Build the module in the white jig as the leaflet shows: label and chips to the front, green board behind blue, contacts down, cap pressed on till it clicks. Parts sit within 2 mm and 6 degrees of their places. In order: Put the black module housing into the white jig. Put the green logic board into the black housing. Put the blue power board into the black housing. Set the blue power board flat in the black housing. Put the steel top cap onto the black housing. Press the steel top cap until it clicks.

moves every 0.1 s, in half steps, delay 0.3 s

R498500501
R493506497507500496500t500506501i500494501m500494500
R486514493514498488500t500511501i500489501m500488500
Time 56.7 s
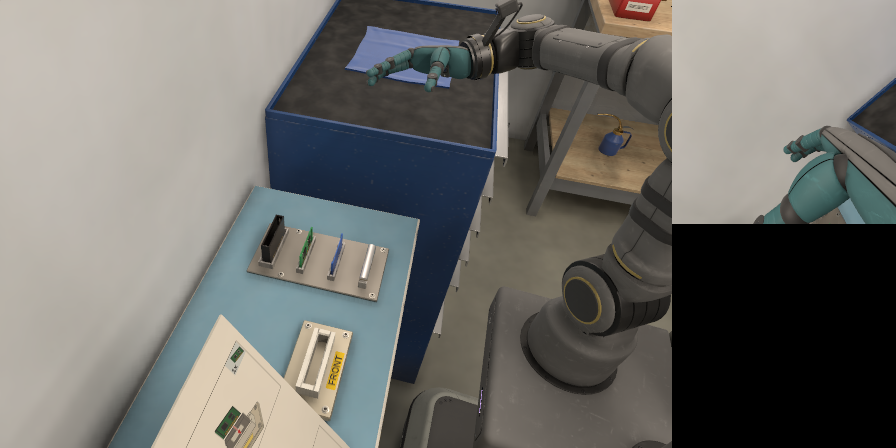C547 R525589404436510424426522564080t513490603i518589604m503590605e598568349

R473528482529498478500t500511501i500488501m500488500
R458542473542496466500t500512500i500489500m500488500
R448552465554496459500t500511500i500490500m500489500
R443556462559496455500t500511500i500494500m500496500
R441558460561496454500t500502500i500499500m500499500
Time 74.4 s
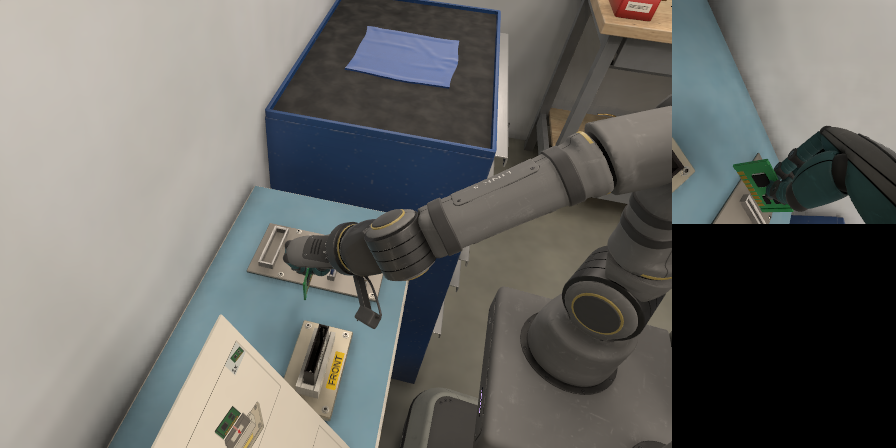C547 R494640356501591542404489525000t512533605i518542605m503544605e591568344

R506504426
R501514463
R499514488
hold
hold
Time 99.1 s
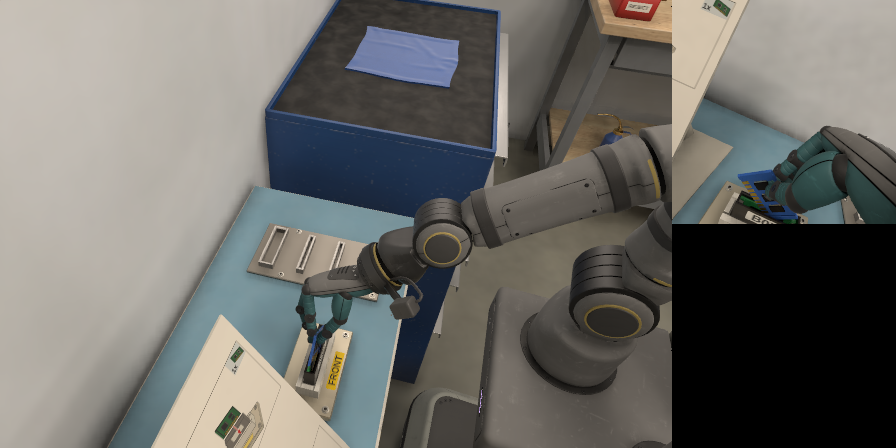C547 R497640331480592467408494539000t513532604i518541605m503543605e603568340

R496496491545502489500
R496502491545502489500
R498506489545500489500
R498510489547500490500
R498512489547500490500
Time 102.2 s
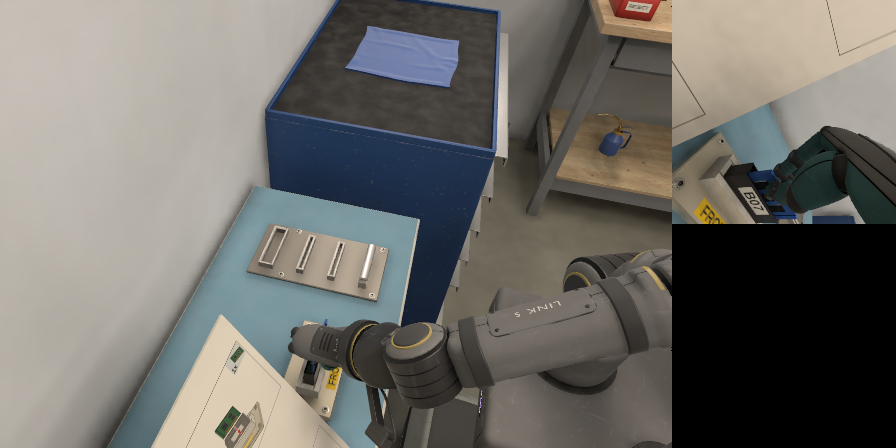C547 R497647329499591542406486530000t513532604i518541605m503543605e595577311

R499502503t506524489i497484492
Rt502510496i499493497m500497498
Rt500499500i500501500m500501500
hold
Rt500499500i500501500m500502500
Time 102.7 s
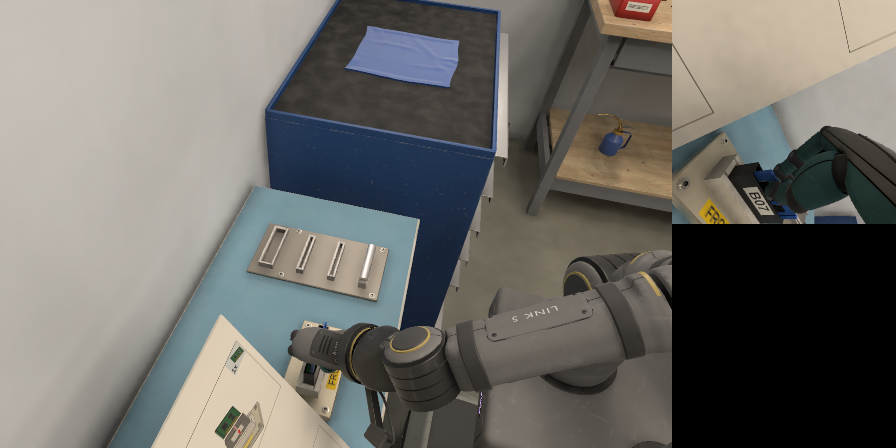C547 R497649329499591542406486530000t513532604i518541605m503543605e595578311

R499496503t500498500i500502501m500502500
R499492503t500496500i500504501m500505500
R499488503t500491499i499516500m500510500
R501490502t500487500i499516499m500514500
Rt500485500i499518498m500516500
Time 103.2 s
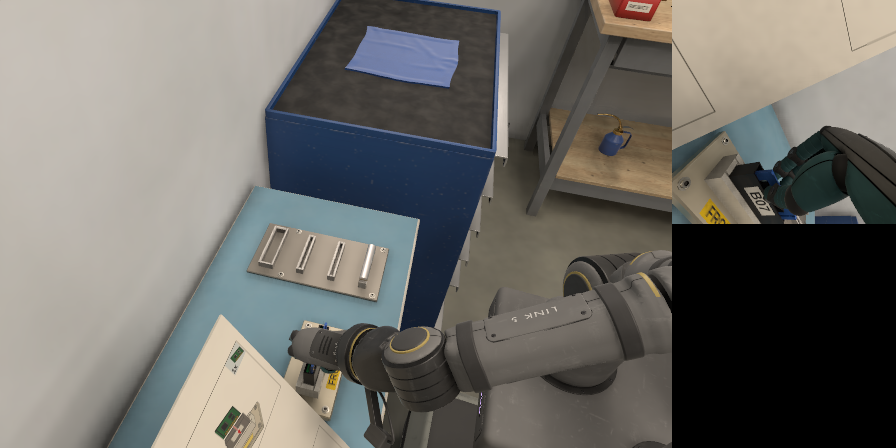C547 R497649329499591542406486530003t513529605i519544606m503546605e594578311

Rt500490500
R499498503t500495500
hold
R498496504499498498500
R499482513498488494500t500495500i500506500m500506500
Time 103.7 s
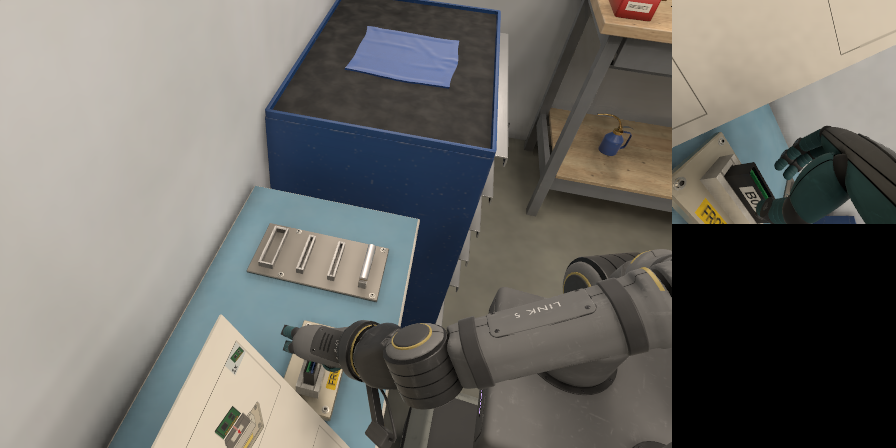C547 R497647329499591542406486530036t513514605i518563605m503563605e595577311

R500466529495478486500t500489500i500511500m500512500
R503464551493460476500t500484500i500516500m500516500
R504474570489448466500t500482499i500515500m500518500
R505488582487438460500t500486499i500511500m500514500
R506496583486434459500i500508499
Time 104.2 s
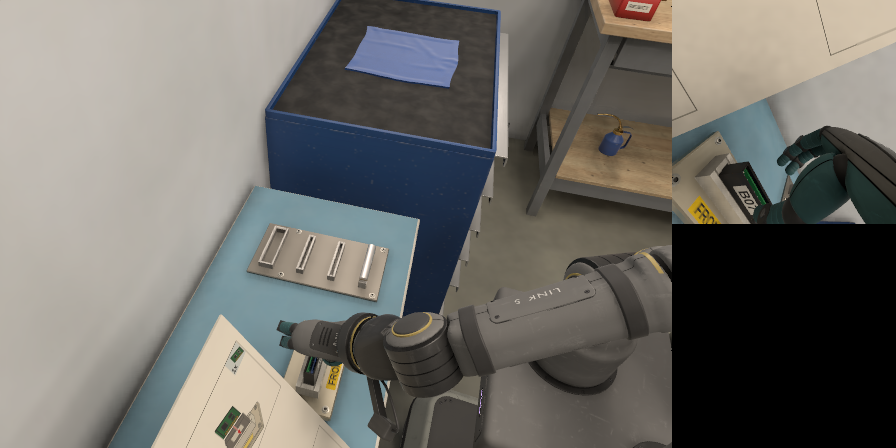C547 R497645330500591541404489525049t513509605i518570605m503570605e595575316

R508498584490434463500
R513496583490432468500
R520498583491432477500t500499500
R528500580490430485500
R538506578489428498500
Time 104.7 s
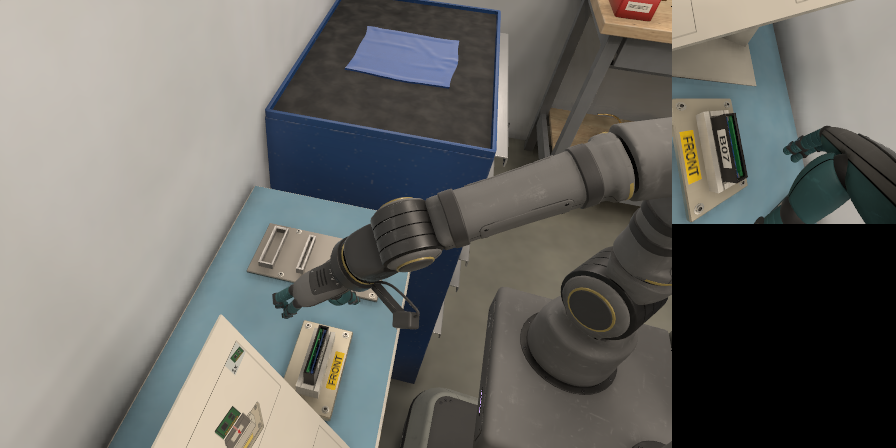C547 R498641345509593535403515483080t513490603i518588604m503589605e594568340

R546510575488428508500
R553514575487426516500
R557518573486426522500
R559520573485426525500
R558522572486428526500
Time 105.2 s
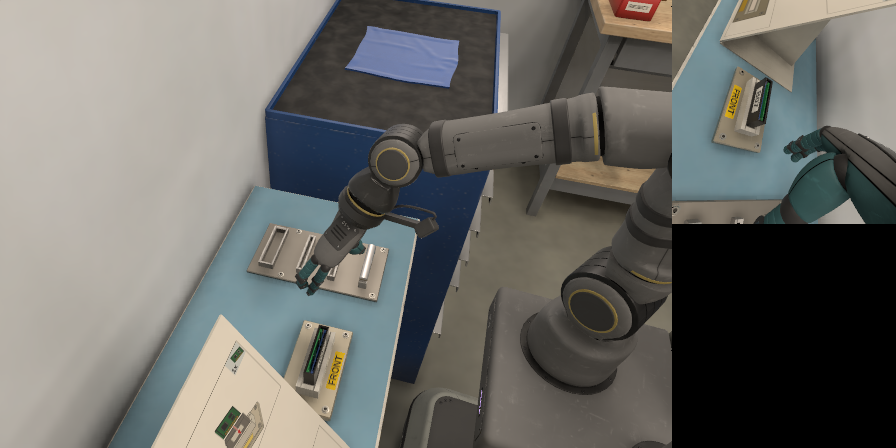C547 R505642361500595531425521437080t513489603i518589604m503590605e593568344

R549530561489440522500
R536538546491456516500
R521540527496474508500
R509536513
hold
